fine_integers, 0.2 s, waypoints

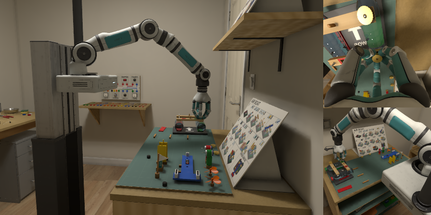R 670 256 979, 0 -1 -100, 45 -89 0, 19, tips 0 -18 145, 17 -5 145, 11 14 146, -10 14 146, -16 -5 145. Base. Camera 601 -1149 1245, -12 98 -15, 99 12 1
67016,25574,97859,30513,7227,-84,1909,0,-1796,14535,1720,-509,14529,1073,1383,14610,-1044,1364,14579,-1626,-523,14531,0,0,0

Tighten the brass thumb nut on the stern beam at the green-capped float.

67006,25651,98036,31367,117,35,421,0,-764,13965,237,-42,13648,-22,61,13683,-23,36,13595,-73,-75,13632,-7,-2,2
